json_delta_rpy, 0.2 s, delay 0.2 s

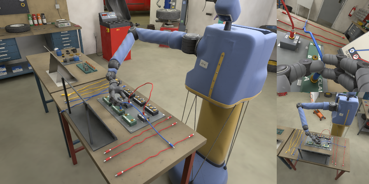R 649 -311 93, 24 88 -40, 93 -9 35, 0, tips 0 -9 159, 15 8 161, -15 7 159. Base. Camera 1208 610 830, -52 -68 -51, -80 61 1

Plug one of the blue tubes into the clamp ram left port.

{"arm": {"thumb": {"thumb_x": 0.0, "thumb_y": -4.1, "thumb_z": 4.1}, "index": {"index_x": 0.0, "index_y": 4.0, "index_z": 3.1}, "middle": {"middle_x": 0.0, "middle_y": 3.2, "middle_z": 3.1}}}
